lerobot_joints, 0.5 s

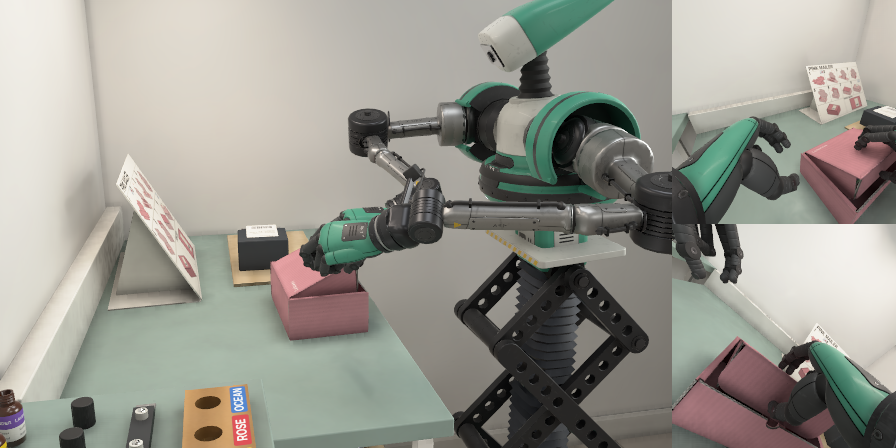R joints 93 12 -108 116 16 -100 107, 459 62 977, 52 -7 -85, 85 4 52, 49, tips 15 15 125, 24 79 126, 6 78 125, -10 42 60, -22 41 53. L joints 23 81 -24 110 114 -32 4, 504 250 1031, 9 -65 -76, -96 15 -24, 40, tips 16 -19 124, 24 -74 125, 6 -74 125, -10 -40 66, -22 -39 60. Torso joints 284. Base. Camera 685 1295 1377, -17 -95 -25, -98 18 -1
{"right_j1.pos": 93.0, "right_j2.pos": 11.8, "right_j3.pos": -108.4, "right_j4.pos": 115.7, "right_j5.pos": 16.0, "right_j6.pos": -99.5, "right_j7.pos": 106.6, "right_grip.pos": 51, "right_thumb_x.pos": 14.9, "right_thumb_y.pos": 14.8, "right_thumb_z.pos": 124.5, "right_index_x.pos": 23.8, "right_index_y.pos": 79.3, "right_index_z.pos": 125.6, "right_middle_x.pos": 6.1, "right_middle_y.pos": 78.5, "right_middle_z.pos": 125.3, "right_ring_x.pos": -9.9, "right_ring_y.pos": 41.7, "right_ring_z.pos": 59.8, "right_little_x.pos": -21.6, "right_little_y.pos": 40.8, "right_little_z.pos": 53.5, "left_j1.pos": 23.5, "left_j2.pos": 80.7, "left_j3.pos": -23.7, "left_j4.pos": 110.1, "left_j5.pos": 114.4, "left_j6.pos": -32.1, "left_j7.pos": 3.7, "left_grip.pos": 42, "left_thumb_x.pos": 15.5, "left_thumb_y.pos": -18.9, "left_thumb_z.pos": 124.5, "left_index_x.pos": 24.0, "left_index_y.pos": -73.8, "left_index_z.pos": 125.4, "left_middle_x.pos": 6.2, "left_middle_y.pos": -74.3, "left_middle_z.pos": 125.5, "left_ring_x.pos": -9.8, "left_ring_y.pos": -40.0, "left_ring_z.pos": 65.9, "left_little_x.pos": -21.5, "left_little_y.pos": -38.7, "left_little_z.pos": 59.6, "t1.pos": 284.2, "forward.pos": 0.0, "left.pos": 0.0, "turn_left.pos": 0.0}

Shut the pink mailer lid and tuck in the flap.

{"right_j1.pos": 92.4, "right_j2.pos": 12.2, "right_j3.pos": -108.3, "right_j4.pos": 115.7, "right_j5.pos": 16.0, "right_j6.pos": -98.9, "right_j7.pos": 106.8, "right_grip.pos": 48, "right_thumb_x.pos": 15.8, "right_thumb_y.pos": 17.8, "right_thumb_z.pos": 124.5, "right_index_x.pos": 23.1, "right_index_y.pos": 79.2, "right_index_z.pos": 124.6, "right_middle_x.pos": 6.1, "right_middle_y.pos": 78.5, "right_middle_z.pos": 124.3, "right_ring_x.pos": -10.1, "right_ring_y.pos": 41.6, "right_ring_z.pos": 59.2, "right_little_x.pos": -21.4, "right_little_y.pos": 40.3, "right_little_z.pos": 53.9, "left_j1.pos": 23.6, "left_j2.pos": 80.5, "left_j3.pos": -23.8, "left_j4.pos": 110.0, "left_j5.pos": 114.2, "left_j6.pos": -32.2, "left_j7.pos": 3.8, "left_grip.pos": 41, "left_thumb_x.pos": 15.3, "left_thumb_y.pos": -18.9, "left_thumb_z.pos": 124.4, "left_index_x.pos": 24.0, "left_index_y.pos": -74.0, "left_index_z.pos": 125.4, "left_middle_x.pos": 6.2, "left_middle_y.pos": -74.2, "left_middle_z.pos": 125.5, "left_ring_x.pos": -9.9, "left_ring_y.pos": -40.0, "left_ring_z.pos": 65.7, "left_little_x.pos": -21.1, "left_little_y.pos": -39.2, "left_little_z.pos": 59.2, "t1.pos": 284.2, "forward.pos": 0.0, "left.pos": -0.1, "turn_left.pos": 0.0}
